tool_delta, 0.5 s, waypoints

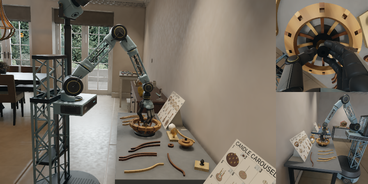R 89 567 1681, -1 100 0, 82 0 -57, 36, tips 0 -27 175, 30 15 175, 0 33 179, -30 15 175. Base. Camera 674, 1 20 98, 100 -5 0

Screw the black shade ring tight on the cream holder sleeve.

R502504500500501625485t500514495i500500500m500486497r500500500 B500500500
